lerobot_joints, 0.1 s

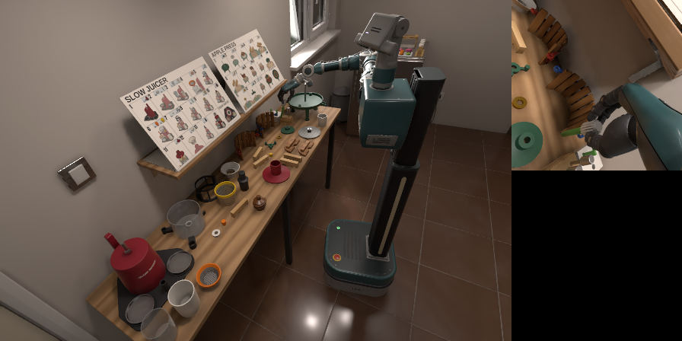R joints 79 94 -88 96 108 -33 -37, 515 -471 953, 28 -8 -96, 87 44 22, 14, tips 15 31 124, 24 60 126, 6 62 125, -10 43 56, -22 41 51. Torso joints 668. Base. Camera 202 1013 1661, 28 -72 -63, -96 -27 -12
{"j1.pos": 79.2, "j2.pos": 93.6, "j3.pos": -87.6, "j4.pos": 96.3, "j5.pos": 107.5, "j6.pos": -32.9, "j7.pos": -37.5, "grip.pos": 15, "thumb_x.pos": 15.1, "thumb_y.pos": 31.5, "thumb_z.pos": 124.2, "index_x.pos": 23.8, "index_y.pos": 59.8, "index_z.pos": 125.7, "middle_x.pos": 6.0, "middle_y.pos": 61.8, "middle_z.pos": 124.7, "ring_x.pos": -10.4, "ring_y.pos": 43.0, "ring_z.pos": 55.6, "little_x.pos": -22.0, "little_y.pos": 41.4, "little_z.pos": 50.7, "t1.pos": 667.6, "forward.pos": 0.0, "left.pos": 0.0, "turn_left.pos": 0.0}

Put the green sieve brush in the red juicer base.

{"j1.pos": 77.3, "j2.pos": 93.9, "j3.pos": -84.2, "j4.pos": 109.7, "j5.pos": 85.2, "j6.pos": -37.0, "j7.pos": -12.0, "grip.pos": 0, "thumb_x.pos": 16.1, "thumb_y.pos": 45.5, "thumb_z.pos": 120.0, "index_x.pos": 22.3, "index_y.pos": 52.0, "index_z.pos": 123.2, "middle_x.pos": 5.9, "middle_y.pos": 56.0, "middle_z.pos": 122.3, "ring_x.pos": -10.6, "ring_y.pos": 43.3, "ring_z.pos": 55.5, "little_x.pos": -21.7, "little_y.pos": 41.4, "little_z.pos": 50.6, "t1.pos": 667.6, "forward.pos": 0.0, "left.pos": -0.1, "turn_left.pos": 0.0}
